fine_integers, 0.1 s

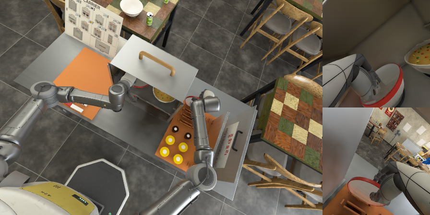R 869 -339 164, 0 0 -100, 100 2 0, 25, tips 15 30 134, 26 72 135, 7 72 135, -11 44 72. L 776 70 212, 50 4 -86, -86 -7 -50, 0, tips 22 -47 87, 19 -51 134, 7 -47 80, -11 -44 72. Base. Camera 334 -156 1077, 37 1 -93, 45 -87 17
86917,-33931,16378,22032,22387,45,2516,1521,3026,13429,2556,7160,13543,690,7163,13510,-1084,4361,7178,77565,6983,21182,-19924,18391,-5009,0,2241,-4728,8694,1867,-5145,13432,650,-4692,8023,-1067,-4384,7185,0,0,0

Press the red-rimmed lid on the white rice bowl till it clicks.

86894,-33947,16384,22038,22390,33,2481,1490,3056,13457,2552,7154,13545,690,7210,13531,-1084,4363,7203,77640,7031,19739,-19950,18419,-4940,0,2253,-4805,8698,1867,-5345,13532,650,-4692,8015,-1075,-4355,7190,1,4,2
